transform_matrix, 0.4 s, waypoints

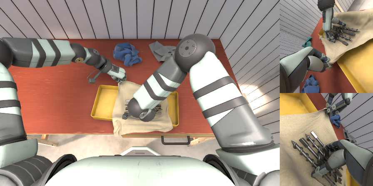R 385 -7 868, 0 0 -100, 100 2 0, 81, tips 12 -10 103, 18 88 105, 3 87 105, -11 90 102. L 497 103 924, 8 -1 -100, 8 100 0, 0, tips 11 -34 104, 18 -40 105, 3 -42 106, -11 -38 102. Base. Head 0 62. Camera 119 2 1515, 47 0 -88, 0 -100 0
right matrix: -0.017 1.000 0.003 0.385 1.000 0.017 0.004 -0.007 0.004 0.003 -1.000 0.868; gripper: 0.081; thumb: 0.012 -0.010 0.103; index: 0.018 0.088 0.105; middle: 0.003 0.087 0.105; ring: -0.011 0.090 0.102
left matrix: -0.994 0.075 0.076 0.497 0.075 0.997 -0.007 0.103 -0.076 -0.001 -0.997 0.924; gripper: 0.000; thumb: 0.011 -0.034 0.104; index: 0.018 -0.040 0.105; middle: 0.003 -0.042 0.106; ring: -0.011 -0.038 0.102
base: 0.000 0.000 0.000
head: 0.001 1.082

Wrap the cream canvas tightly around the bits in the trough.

right matrix: -0.017 1.000 0.024 0.382 1.000 0.017 0.012 -0.007 0.011 0.024 -1.000 0.868; thumb: 0.012 -0.011 0.103; index: 0.018 0.084 0.105; middle: 0.003 0.080 0.106; ring: -0.011 0.081 0.102
left matrix: -0.994 0.076 0.076 0.497 0.075 0.997 -0.005 0.103 -0.076 0.000 -0.997 0.924; gripper: 0.001; thumb: 0.019 -0.073 0.079; index: 0.013 -0.016 0.090; middle: 0.004 -0.028 0.097
head: 0.004 1.080
